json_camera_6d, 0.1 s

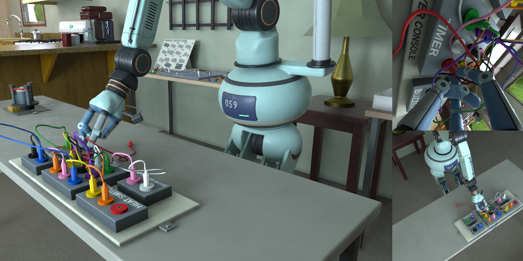R -274 39 875, -42 89 -19, -61 -43 -67, 14, tips 0 28 101, 10 -1 144, -7 -2 142. Base. Camera 1068, -1 -96 -28
{"arm": {"position": [-0.274, 0.039, 0.875], "rotation": [0.673, 0.172, -0.719, -0.606, -0.431, -0.669], "gripper": 0.014, "thumb": [0.000, 0.028, 0.101], "index": [0.010, -0.001, 0.144], "middle": [-0.007, -0.002, 0.142]}, "base": [0.000, 0.000, 0.000]}

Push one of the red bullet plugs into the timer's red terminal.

{"arm": {"position": [-0.273, 0.038, 0.875], "rotation": [0.673, 0.171, -0.720, -0.605, -0.431, -0.669], "gripper": 0.023, "thumb": [0.000, 0.028, 0.102], "index": [0.019, 0.005, 0.143], "middle": [-0.019, 0.005, 0.144]}, "base": [0.000, 0.000, 0.000]}
